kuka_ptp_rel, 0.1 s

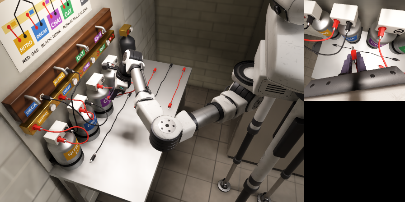R joints -56 94 82 113 -66 -92 -81, 791 42 253, 46 22 -86, 43 -90 -1, 15. Torso joints 648. Base. Camera 356 671 987, 25 -64 -73, -95 -32 -4

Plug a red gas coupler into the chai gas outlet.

PTP_REL {A1 0.61, A2 0.48, A3 -1.24, A4 -1.09, A5 0.09, A6 1.40, A7 3.62}
GRIP(0.0)
